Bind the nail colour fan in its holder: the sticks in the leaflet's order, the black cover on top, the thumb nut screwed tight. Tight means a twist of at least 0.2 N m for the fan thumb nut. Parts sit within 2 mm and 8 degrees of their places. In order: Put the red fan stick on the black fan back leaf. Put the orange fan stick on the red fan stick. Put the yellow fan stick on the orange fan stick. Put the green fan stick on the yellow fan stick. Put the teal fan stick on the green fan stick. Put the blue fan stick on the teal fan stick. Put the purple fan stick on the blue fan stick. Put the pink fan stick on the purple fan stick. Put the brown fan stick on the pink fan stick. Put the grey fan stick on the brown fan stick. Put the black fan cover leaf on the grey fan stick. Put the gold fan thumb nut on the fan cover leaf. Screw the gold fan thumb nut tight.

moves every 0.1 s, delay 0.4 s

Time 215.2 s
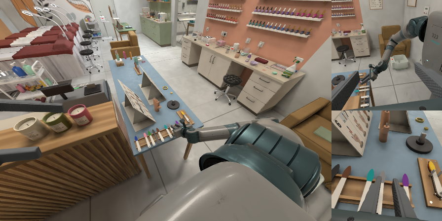C547 R511679377467562571590500543025e615614324 L435553288589535529534490407128e355598223

R445498456
R448498458
R459505466
R472511476
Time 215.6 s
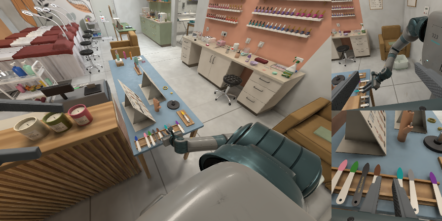C547 R493680363467562571590500543025e600632317 L435553288589535529534490407128e355598223

R485511487
R494507494
hold
hold
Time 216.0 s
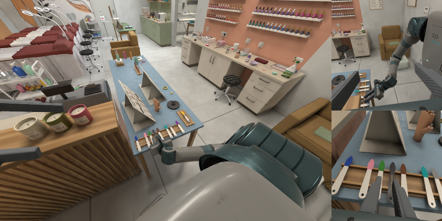C547 R478681352467562571591500543025e586644311 L435553288589535529534490407128e356598223

hold
hold
R500507501
R499514504
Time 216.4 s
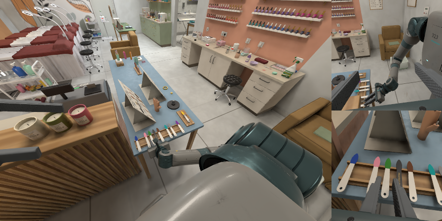C547 R477683350466562571590500543025e584645309 L435553288589535529534490407128e356598223

R499518504
R499517502
R500512500
hold
hold
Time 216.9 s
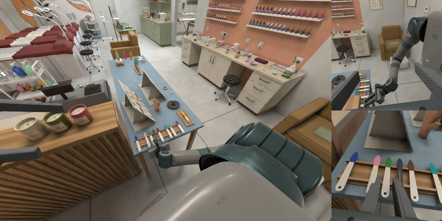C547 R476686351466562571590500543025e584645309 L435553288589535529534490407128e356598223

R501500500500500500489
hold
hold
hold
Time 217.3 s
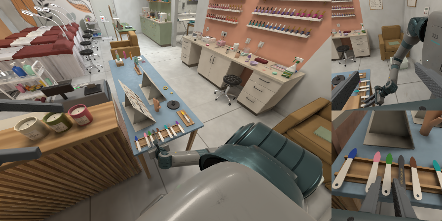C547 R476690351466562571590500543025e584646308 L435553288589535529534490407128e356598223

R500499499500500500494
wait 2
R502485500
R506472504
R521470515
R538477528
